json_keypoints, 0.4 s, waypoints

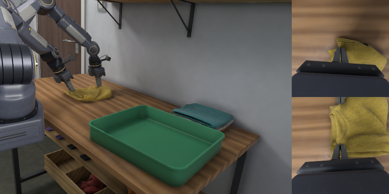R 429 220 28, 50 4 -86, 9 -100 0, 5. L 597 220 27, 22 3 -98, -4 -100 -4, 3. Base. Camera -84 -913 392, 65 70 -30, 75 -66 8
{"right": {"points": [368.4, 215.5, 131.1, 427.8, 232.4, 27.4, 429.9, 208.0, 27.6]}, "left": {"points": [570.9, 217.0, 143.7, 596.5, 208.9, 26.2, 597.5, 231.6, 27.1]}, "base": [0.0, 0.0, 0.000]}

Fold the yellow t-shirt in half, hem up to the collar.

{"right": {"points": [370.3, 209.1, 145.2, 428.5, 227.6, 41.1, 430.7, 201.7, 41.0]}, "left": {"points": [570.2, 214.0, 157.3, 596.9, 206.1, 40.1, 598.0, 226.1, 40.7]}, "base": [-0.1, 0.0, 0.000]}
